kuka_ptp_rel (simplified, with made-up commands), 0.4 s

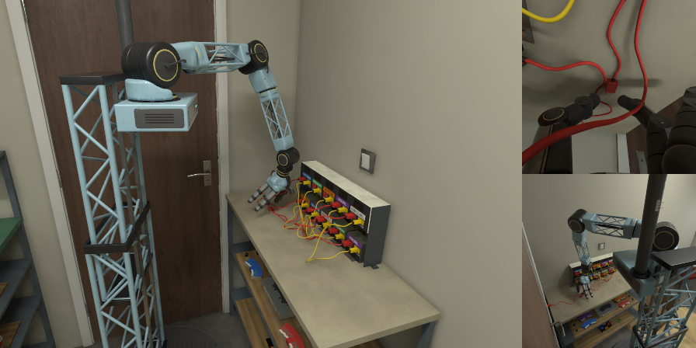R joints -49 82 -21 94 -85 -42 -76, 514 401 56, -19 32 -93, -86 -51 0, 30, tips 0 -28 176, 30 124 158, 0 25 178, -30 125 157. Torso joints 954. Base. Camera 285 -1076 737, 11 94 -34, 99 -11 2

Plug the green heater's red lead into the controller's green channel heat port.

PTP_REL {A1 0.53, A2 1.53, A3 0.10, A4 -1.32, A5 -0.22, A6 -0.12, A7 -1.13}
GRIP(29.5)
